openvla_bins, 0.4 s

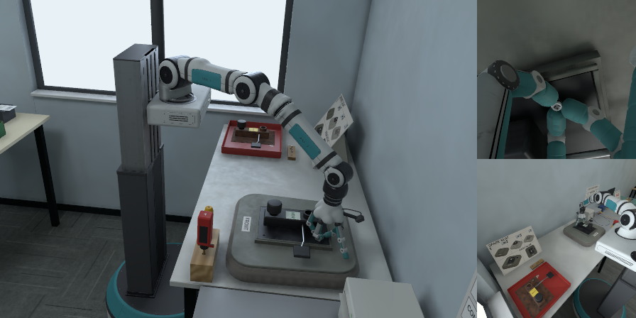R 288 266 1411, -10 87 49, -97 2 -24, 8, tips 0 -12 133, 106 -34 135, 7 10 133, -7 10 133, -106 -34 135. Base. Camera 948, 5 -89 -45

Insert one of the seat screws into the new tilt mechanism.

128 129 129 128 128 128 10 128 128 128 128 128 128 128 128 128 128 128 128 128 128 128 128 128 128
